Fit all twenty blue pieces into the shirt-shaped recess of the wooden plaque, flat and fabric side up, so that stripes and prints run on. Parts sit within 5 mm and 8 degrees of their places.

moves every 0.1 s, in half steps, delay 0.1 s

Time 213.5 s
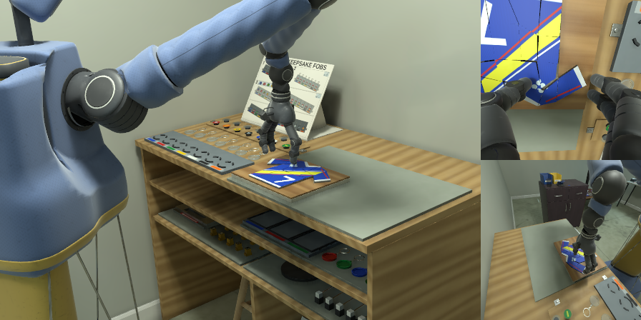C520 R525662716495600506442492581100t500438676i515560678m485560678e544525615

R497504499
hold
hold
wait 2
R497500499
R497504499
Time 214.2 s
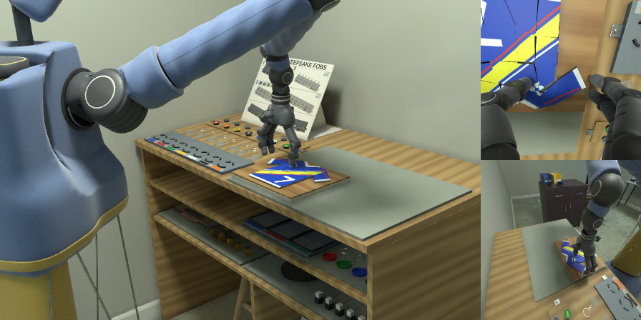C520 R525663716495600507442491581100t500438676i515560678m485560678e545526615

R497506499
R497504499
R497502499
R497496499
hold
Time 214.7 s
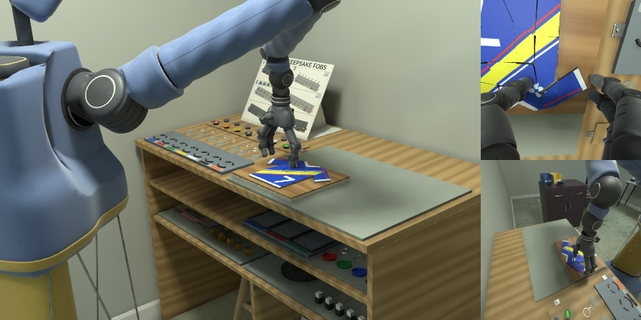C520 R525665716495600507442492581100t500438676i515560678m485560678e545526616

hold
hold
hold
hold
R496498500
hold
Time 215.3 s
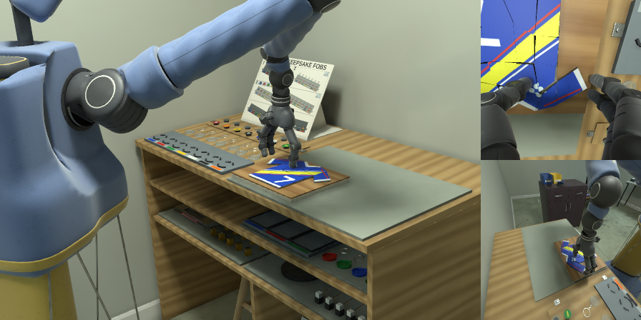C520 R525665716495600507442491581100t500437676i515560678m485560678e545526615

R495496503
R495496503
R495498503
R496498500
hold
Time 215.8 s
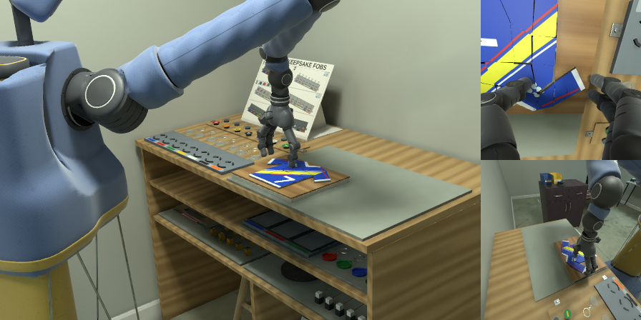C520 R524665717495600507442492581101t500437676i515560678m485560678e545526616

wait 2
R497500499
R497502499
hold
Rt500501501
R497500499
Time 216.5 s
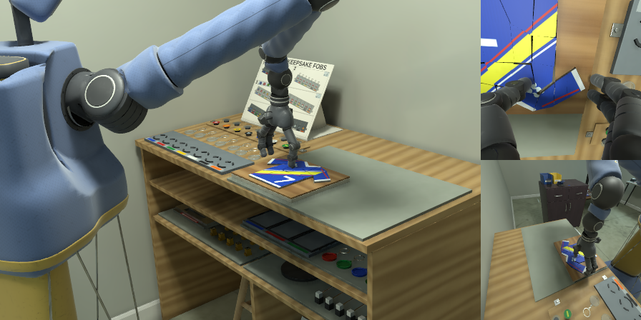C520 R524665717495600506442492581100t500437676i515560678m485560678e544525617

hold
hold
R496500500
R494498501
R495498503
R495500503t500502500
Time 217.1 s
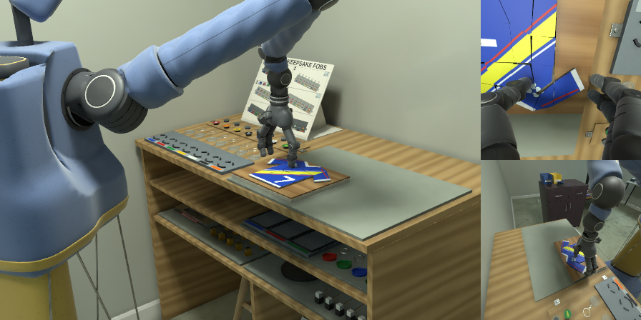C520 R524665717495600506442492581101t500437677i515560678m485560678e544525618

hold
R496498500t500503500
R496498500
hold
R496498500
Rt500502500
hold
R497496499500500500500
R496490502
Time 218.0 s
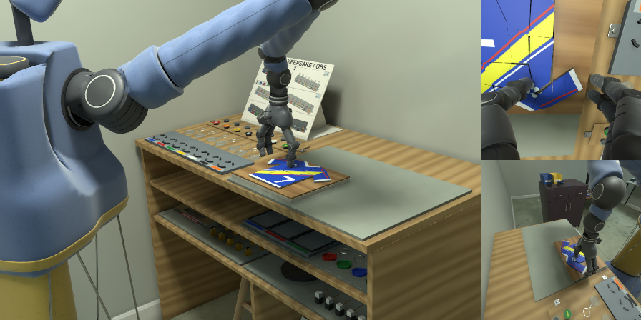C520 R523665718495600506442492581099t500439677i515560678m485560678e544525618

R494484505503500501500t500499500
R492482511
R489482514503500501500
R487486515
R490492512
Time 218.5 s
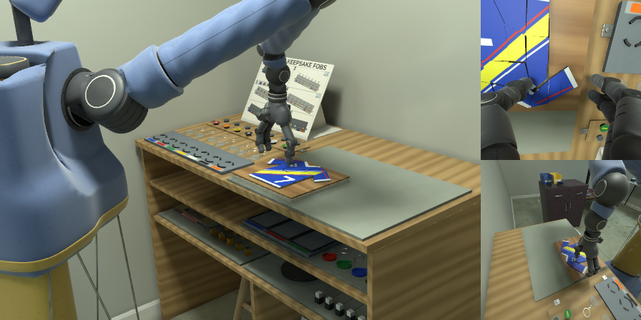C520 R522662720494600508442491581099t500439677i515560678m485560678e544524618

R494496505
R496498500501500502500
hold
hold
hold
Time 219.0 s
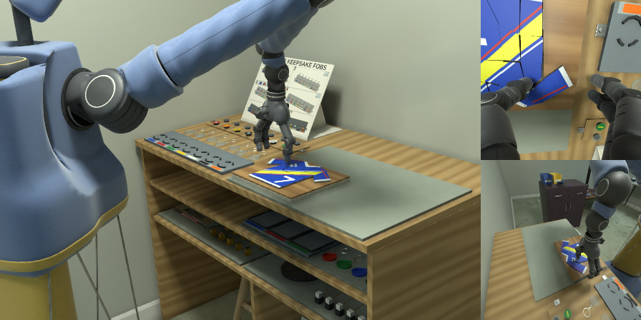C520 R521661721494599508442490581099t500438677i515560678m485560678e543524619

Rt500495501i500505501m500505501
Rt500489503i500514502m500514502
Rt500480502i500521501m500518502
Rt500477499i500519500m500518500
Rt500485498i500515498m500517498
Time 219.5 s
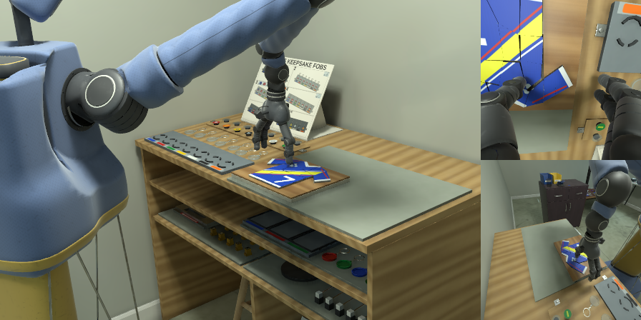C520 R521661721494599508442490581140t500418679i515582679m485580680e543524619

Rt500490498i500509498
Rt500495499i500505499
hold
hold
R497500499
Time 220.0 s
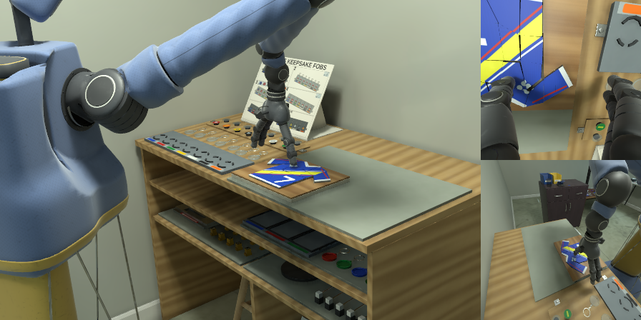C520 R521661721494599508442490581152t500408677i515591678m485591678e543524619

R497504499
R497506499
R498506501
hold
R497500499
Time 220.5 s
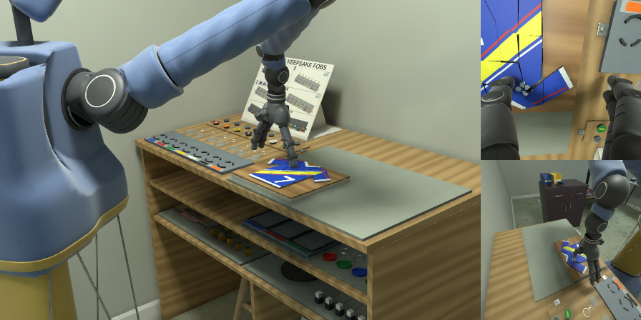C520 R521663722494599508442490581152t500408677i515591678m485591678e544524620

hold
hold
R497498499
R497500499
hold
R496498502
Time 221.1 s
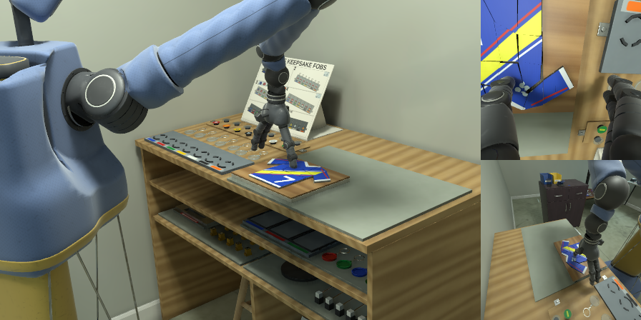C520 R521664722494599508442490581152t500408677i515591678m485591678e544525620

R495498503
R495500503
Rt500501500
R496498500
R496498500
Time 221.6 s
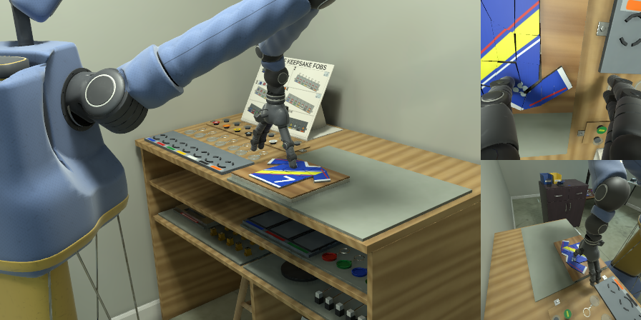C520 R521664722494599508442490581152t500407676i515591678m485591678e544524622

hold
R496498500
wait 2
Rt500502501
R497498499
R497500499
Rt500502501
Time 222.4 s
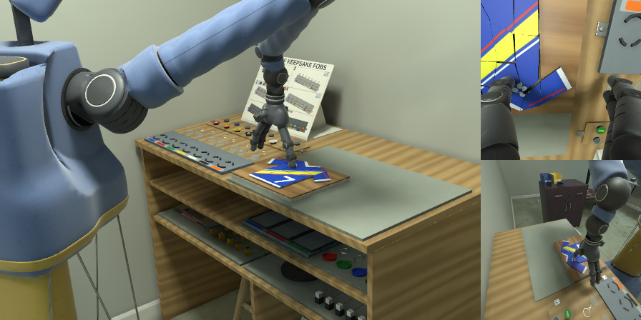C520 R520664722494600508442490581152t500407676i515591678m485591678e544524622

hold
R496500502
hold
R496498502t500503501
hold
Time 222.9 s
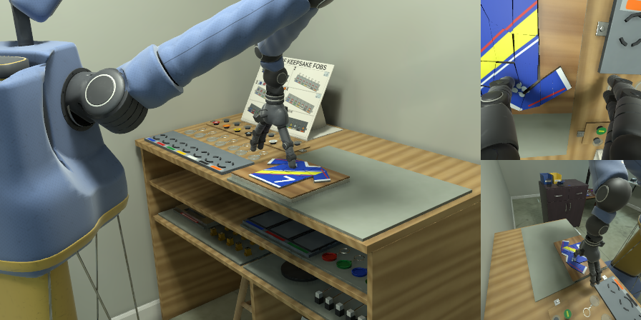C520 R520664723494600507442491581152t500407676i515591678m485591678e543524623

R494498501
R494498501
R495498503t500503501
hold
hold
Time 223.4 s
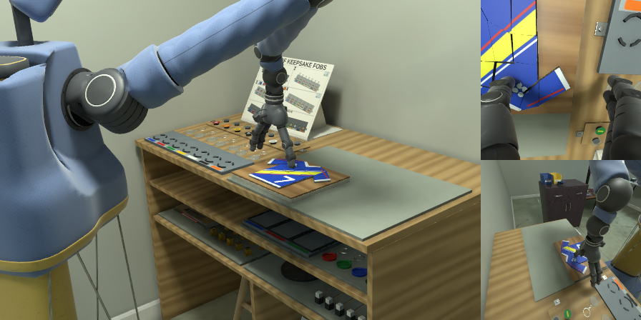C520 R520664723494600507442490581152t500408676i515591678m485591678e543524623

hold
R497490499
R496484500
R496472500t500501501
R499460498t500499500
R509452491t500498499
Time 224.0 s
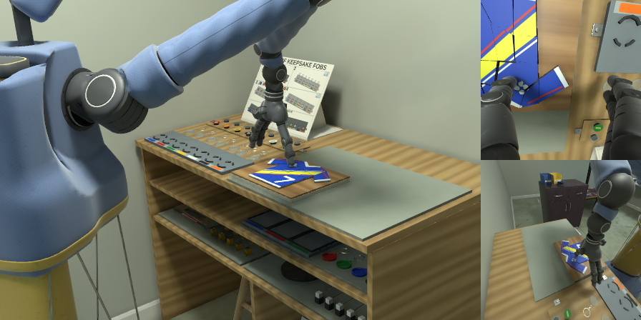C520 R520659723494599508442490581152t500410677i515591678m485591678e543522621

R520448481499500498500
R539444465498500496500
R554440451496500497500
R569440437495500498500
R581442429494500496500
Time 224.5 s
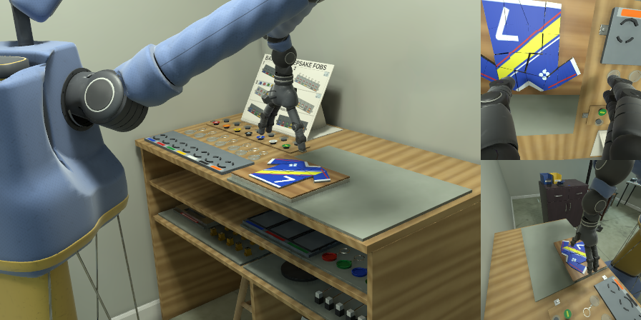C520 R529647715495600507442491581152t500408676i515591678m485591678e541520609

R592446421
R598450413494500496500
R602458409493500495500
R604468408493500495500e484492445
R602480409493500495500e476474461
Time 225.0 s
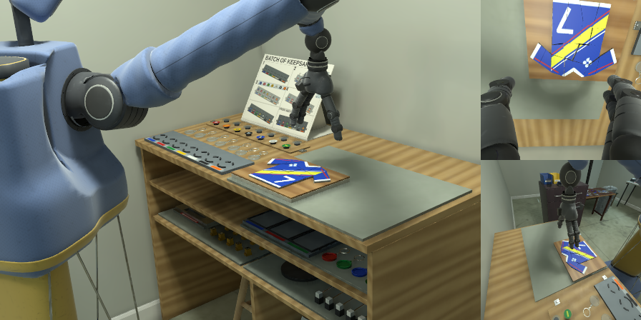C520 R558634690497600504441495581152t500408676i515591678m485591678e539522582

R599488411493500495500e463448480
R592494416e469456487
R587494423496502496500
R575496431496500496500
R563498442
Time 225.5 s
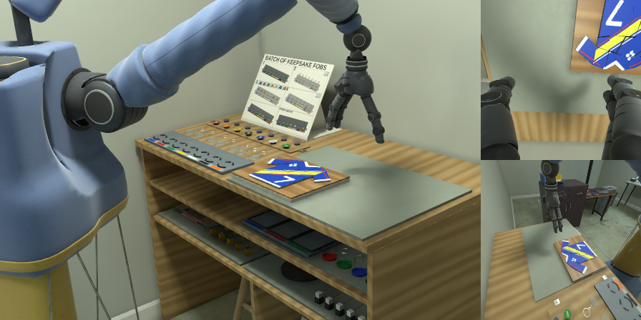C520 R580633671498600501442498581152t500408676i515591678m485591678e533515576

R543496461
R525496474
R510496488
hold
hold
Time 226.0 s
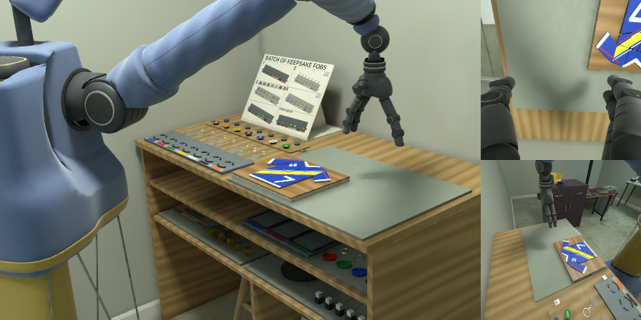C520 R589633663499600500441500581152t500408676i515591678m485591678e532515573

hold
hold
hold
hold
hold
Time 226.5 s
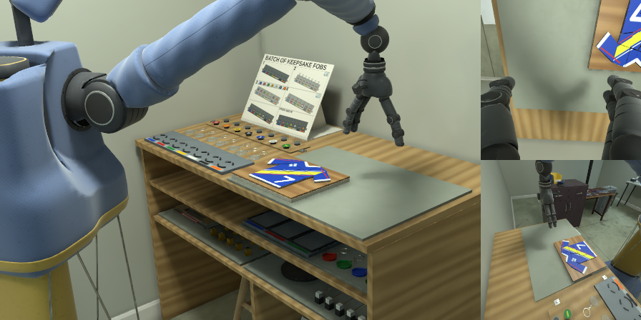C520 R589633663500600500441500581152t500408676i515591678m485591678e532515574

hold
hold
hold
hold
hold
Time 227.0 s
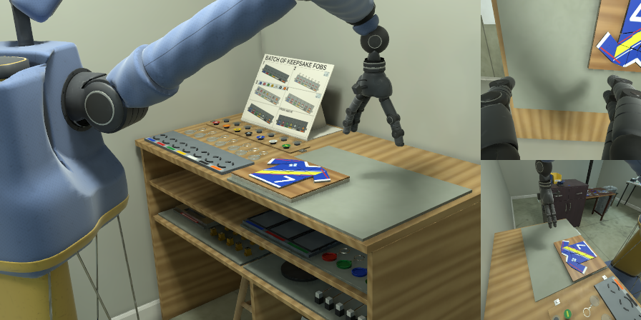C520 R589633663500600500441500581152t500408676i515591678m485591678e532515574

done
